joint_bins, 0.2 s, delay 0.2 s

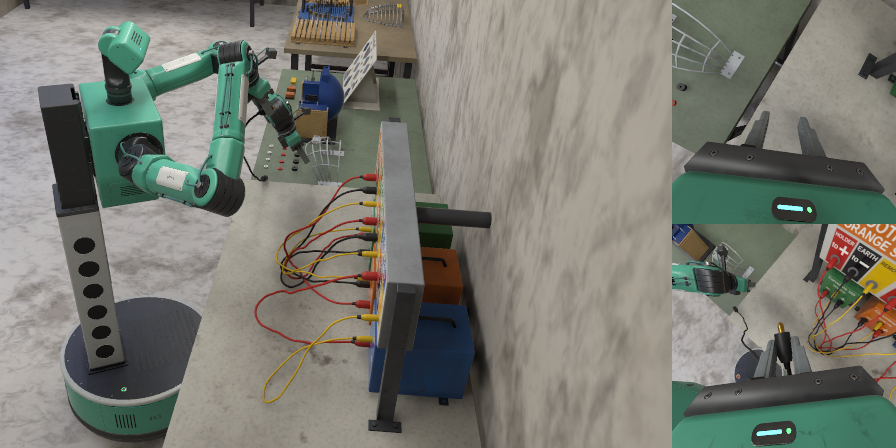R joints 133 67 -76 118 116 -101 36, 412 -298 489, 46 21 -86, 40 -91 -1, 21. L joints 101 16 -102 97 70 -73 82, 644 -28 155, 49 -6 -87, -9 -100 2, 43. Torso joints 626. Base. Camera -107 -1891 1287, 35 74 -58, 92 -39 7

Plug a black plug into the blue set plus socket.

128 128 128 128 128 128 128 0 128 128 128 128 128 128 128 99 128 105 89 136
